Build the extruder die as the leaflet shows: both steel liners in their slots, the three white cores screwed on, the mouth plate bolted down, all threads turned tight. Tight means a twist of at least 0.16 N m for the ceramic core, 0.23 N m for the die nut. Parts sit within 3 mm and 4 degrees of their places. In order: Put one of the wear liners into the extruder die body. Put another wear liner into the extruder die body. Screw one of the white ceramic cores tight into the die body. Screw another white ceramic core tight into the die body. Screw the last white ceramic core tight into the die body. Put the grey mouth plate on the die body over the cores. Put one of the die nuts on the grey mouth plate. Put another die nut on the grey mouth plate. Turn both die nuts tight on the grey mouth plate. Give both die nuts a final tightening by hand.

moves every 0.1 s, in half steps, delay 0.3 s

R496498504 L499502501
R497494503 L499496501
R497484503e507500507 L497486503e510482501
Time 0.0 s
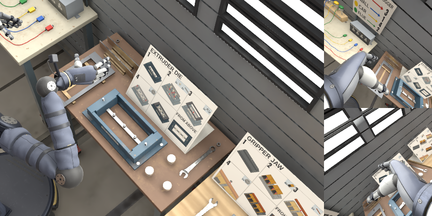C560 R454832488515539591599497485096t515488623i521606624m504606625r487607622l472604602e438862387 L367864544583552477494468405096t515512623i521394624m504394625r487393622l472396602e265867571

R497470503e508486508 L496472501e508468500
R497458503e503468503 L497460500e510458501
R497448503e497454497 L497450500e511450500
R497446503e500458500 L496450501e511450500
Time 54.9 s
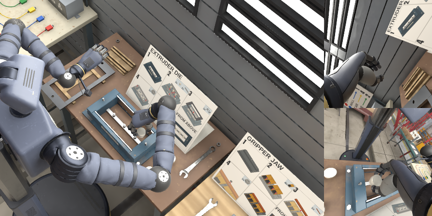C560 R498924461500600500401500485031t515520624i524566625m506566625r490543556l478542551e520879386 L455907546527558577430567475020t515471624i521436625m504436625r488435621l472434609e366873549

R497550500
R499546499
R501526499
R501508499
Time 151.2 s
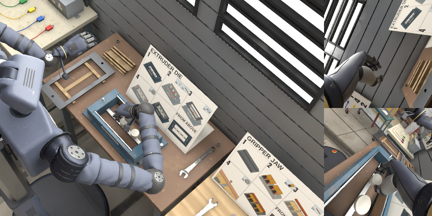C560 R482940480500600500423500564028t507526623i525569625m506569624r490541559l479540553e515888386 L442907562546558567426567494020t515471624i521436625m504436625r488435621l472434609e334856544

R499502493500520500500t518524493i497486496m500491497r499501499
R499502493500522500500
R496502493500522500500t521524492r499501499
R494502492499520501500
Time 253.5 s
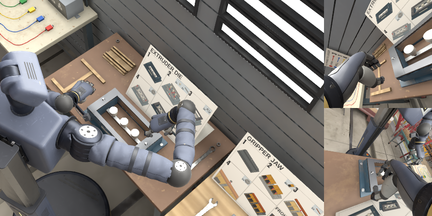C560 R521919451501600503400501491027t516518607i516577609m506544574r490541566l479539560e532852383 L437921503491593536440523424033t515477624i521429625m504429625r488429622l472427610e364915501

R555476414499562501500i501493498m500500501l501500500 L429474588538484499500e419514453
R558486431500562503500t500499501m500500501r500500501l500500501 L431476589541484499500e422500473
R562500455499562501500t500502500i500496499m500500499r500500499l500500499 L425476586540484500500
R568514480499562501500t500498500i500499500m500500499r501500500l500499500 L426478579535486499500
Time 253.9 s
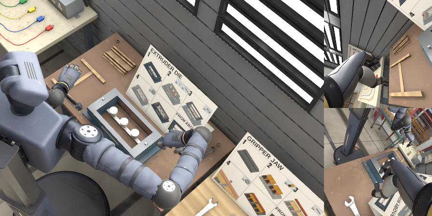C560 R533912431501600502407500537019t517524606i517572608m506543574r490540566l479539559e521840360 L421914523484581557449543425033t515477624i521429625m504429625r488429622l472427610e347920493

R569530507500562500500t500501499i500497499r500500499l500500499 L438482565530490499500
R569544527500562500500t501500500i500501500m500500501r500500501l500500501 L455488545523492500500
R572554547499562499500 L479494521
R575562561499562499500t500500501
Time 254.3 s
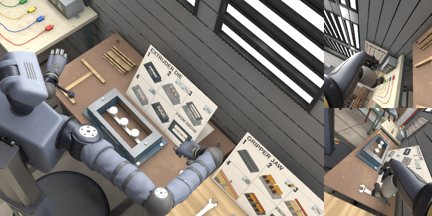C560 R547913423500600501435499576017t517524606i517568607m506543574r490540566l479539559e514835353 L405908541478563574457562434033t515477624i521429625m504429625r488429622l472427610e329917492

R573566568500560500500i500501501
R572566569501560499500 L500502497
R571564568500562497500 L497502497501500499500
R568564568500562497500
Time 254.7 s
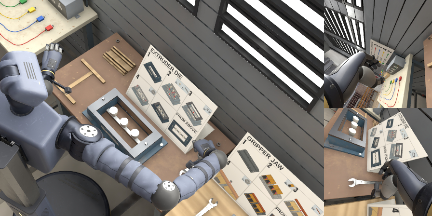C560 R563924434499600500476500597017t517524606i517569607m506543575r490540567l479539560e520839359 L401906546476558578459567438033t515477624i521429625m504429625r488429622l472427610e323914493

R569564569500560497500
R566562567500556497500
R557552557499548499500 L501500499
R541538544500536497500e517530574
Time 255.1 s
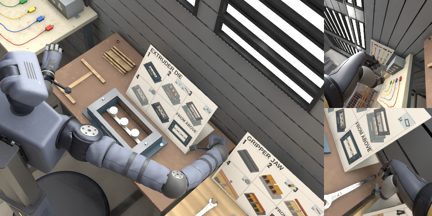C560 R579938448499600500522500597017t517524607i517570608m506543575r490540567l479539560e528848372 L401907546476558578459567438033t515477624i521429625m504429625r488429622l472427610e323914493

R520520523500518497500
hold
hold
R497500500501500499500
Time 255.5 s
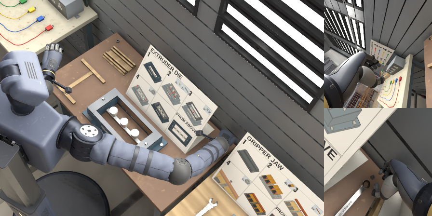C560 R590948459499600499552501585017t517524607i517570608m506543575r490540567l479539560e532856387 L401907546476558578459567438033t515477624i521429625m504429625r488429622l472427610e323914493

hold
hold
hold
R499516504500496500500t500501500i500498500
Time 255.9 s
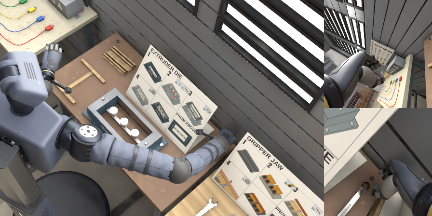C560 R591948459500600500553500585017t517524607i517570608m506543575r490540567l479539560e532857388 L401906546476558578459567438033t515477624i521429625m504429625r488429622l472427610e323914493

R501532510500492500500t500503499i500497499m500500499r500500499l500500499
R503536511500492500500t500501500i500499500
R503532506
R501528501500498500500l501500500 L500502497
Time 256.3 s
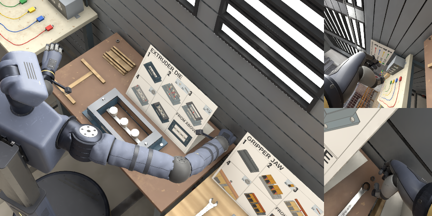C560 R591950460500600500551500586016t517525607i517569608m506543575r490540567l479539560e532858389 L401906546476558578460567438033t515477624i521429625m504429625r488429622l472427610e323914493

R499524499m500500501
R497514497
hold
hold
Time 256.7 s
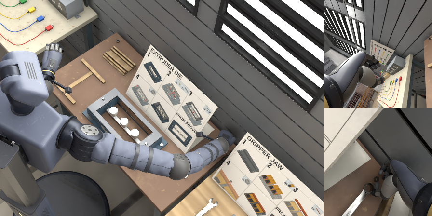C560 R592957462500600500548501588015t517526607i517568608m506543574r490540566l479539559e532864394 L401906546476558578459567438033t515477624i521429625m504429625r488429622l472427610e323914493

hold
hold
R499498499
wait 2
R499500499
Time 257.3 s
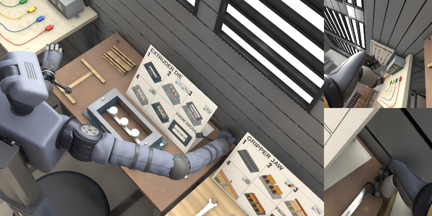C560 R591958462500600500548501588015t517526607i517568608m506543575r490540566l479539559e532865394 L401907546476558578459567438033t515477624i521429625m504429625r488429622l472427610e323914493

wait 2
Rt501505500i501495500
hold
Ri501495500
Ri500495500
Rt500501500i500495500
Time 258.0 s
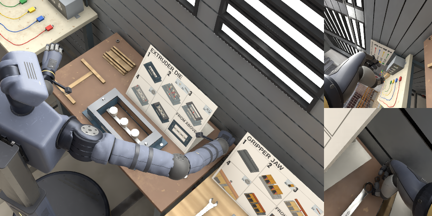C560 R591958462500600500548501588012t517528607i518566608m506543575r490540566l479539559e532865394 L401907546476558578459567438033t515477624i521429625m504429625r488429622l472427610e323914493

Rt500502500i500495500
Rt500503500
R499502499t500501499i500498499m500500499
R499504499t500503497i501496497m500500497r500500497l500500498
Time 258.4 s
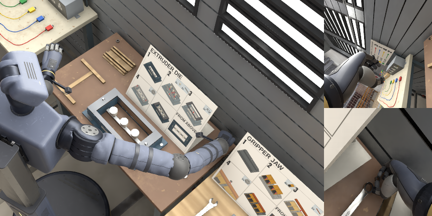C560 R591958462500600500548500588006t518531607i518561608m506543575r490540566l479539559e532865394 L401907546476558578459567438033t515477624i521429625m504429625r488429622l472427610e323914493

R499506499
Rt501505498i501494498m500500497r500500497l501500497
R497506497m500500497r500500497
Rm500500497r500500497l501501498
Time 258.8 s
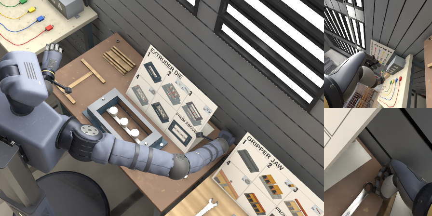C560 R591958462500600500548500588005t518532606i518560608m506543573r490540564l479539558e532865395 L401906546476558578459567438033t515477624i521429625m504429625r488429622l472427610e323914493

Rt500504498i501494497m500500497r500500497l500500498
hold
Rm500500497r500500497l500500498
hold
Rm500500497l500501498
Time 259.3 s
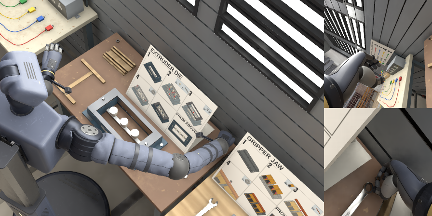C560 R591958462500600500548500588005t518532606i518560608m506543568r490540560l479539555e532865395 L401907546476558578460567438033t515477624i521429625m504429625r488429622l472427610e323914493

Rm500500497r499501498l500501498
hold
hold
R494482494m500502499r500502499l500501499
R487458487
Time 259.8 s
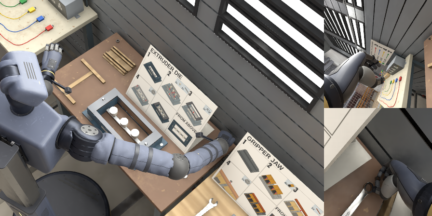C560 R591958462500600500548500588005t518532606i518560608m506543564r490541557l479540552e532865395 L401906546476558578460567438033t515477624i521429625m504429625r488429622l472427610e323914493

R467448467
R442452445
R424456429
R414462422
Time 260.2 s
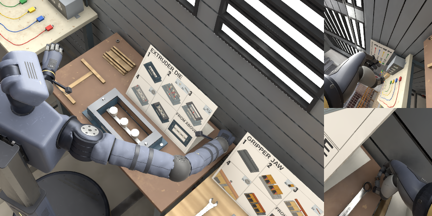C560 R590952460500600500548500588006t518532607i518560608m506545563r490542556l478541551e532861391 L401907546476558578459567438033t515477624i521429625m504429625r488429622l472427610e323914493

R411462422
R411460428
R414446453
R419432487e462472448
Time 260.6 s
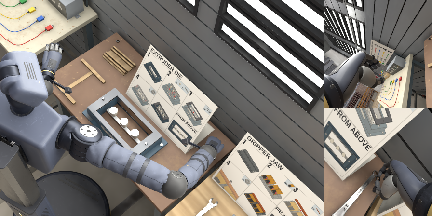C560 R573943445501600500548500588006t518532607i518560608m506545563r490543556l478541551e527848372 L401906546476558578459567438033t515477624i521429625m504429625r488429622l472427610e323914493

R449430537
R479436575
R496450578
R501464561
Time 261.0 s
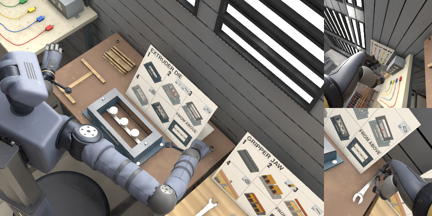C560 R556930439501600500548500588006t518532607i518560608m506545563r490543556l478541551e517838355 L401906546476558578460567438033t515477624i521429625m504429625r488429622l472427610e323914493

R500482531
hold
hold
hold
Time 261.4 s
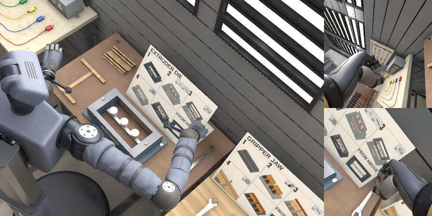C560 R555919454500600499548501588006t518532607i518560608m506545563r490543556l478541551e520841359 L401907546476558578459567438033t515477624i521429625m504429625r488429622l472427610e323914493

hold
hold
hold
R500504497
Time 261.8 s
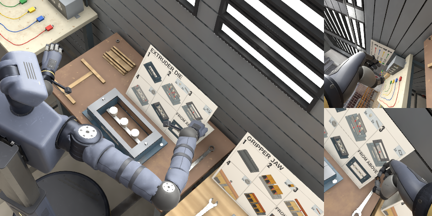C560 R555919454500600500548500588006t518532607i518560608m506545563r490543556l478541551e521841360 L401906546476558578460567438033t515477624i521429625m504429625r488429622l472427610e323914493

hold
hold
hold
B500500496
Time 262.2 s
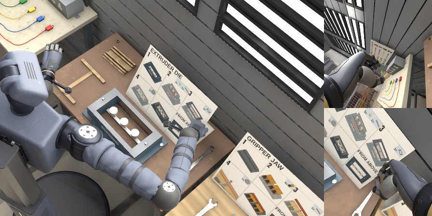C560 R555920454500600500548500588006t518532607i518560608m506545563r490543556l478541551e521841360 L401906546476558578459567438033t515477624i521429625m504429625r488429622l472427610e323914493

B500500483
B500500466
R501502493 L503500497 B500500451
B500500440
B500500433
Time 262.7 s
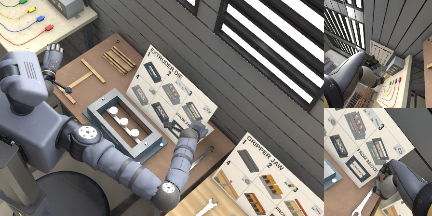C560 R556920449500600499551501586006t518532607i518560608m506545563r490543556l478541551e518841354 L405907546479558579457567439033t515477624i521429625m504429625r488429622l472427610e327914496

B500500434
R499500493 L499500493 B500500439
B500500451
R527520496 L528504494 B500500467
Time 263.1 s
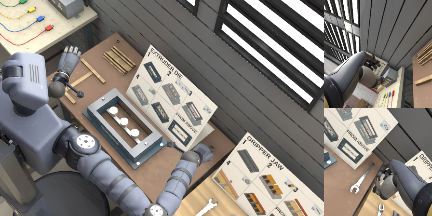C560 R559920424500600499563501577006t518532607i518560608m506545563r490543556l478541551e508841337 L425907543491558581449567447033t515477624i521429625m504429625r488429622l472427610e338914505

B500500485
R503502500 L497502497
L484500501
hold
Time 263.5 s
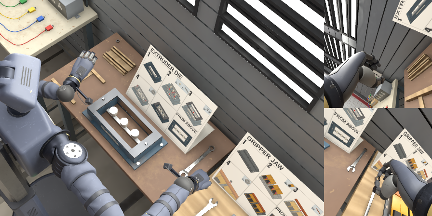C560 R557920398500600500575500567006t518532607i518560608m506545563r490543556l478541551e496842322 L444906537504558582441567455033t515477624i521429625m504429625r488429622l472427610e356916511

hold
hold
hold
hold
